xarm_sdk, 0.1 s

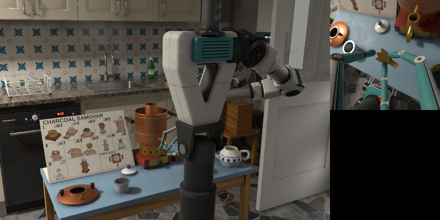R 403 -141 146, 44 40 -80, -16 -85 -51, 29, tips 0 -32 200, 15 7 201, -13 6 201. Base. Camera -770 621 698, 82 -52 -25, -54 -84 1
arm.set_servo_cartesian([403.0, -141.3, 145.6, -147.5, -18.1, -21.7])
arm.set_gripper_position(143)
arm.move_thumb(0.0, -32.3, 199.6)
arm.move_index(14.6, 7.4, 201.3)
arm.move_middle(-13.4, 6.4, 201.4)
base.move(0.0, 0.0, 0.0)

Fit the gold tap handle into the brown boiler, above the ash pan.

arm.set_servo_cartesian([408.3, -143.2, 159.4, -140.8, -18.8, -30.8])
arm.set_gripper_position(70)
arm.move_index(9.8, 6.3, 200.2)
arm.move_middle(-8.0, 5.6, 200.2)
base.move(0.1, -0.1, 0.0)
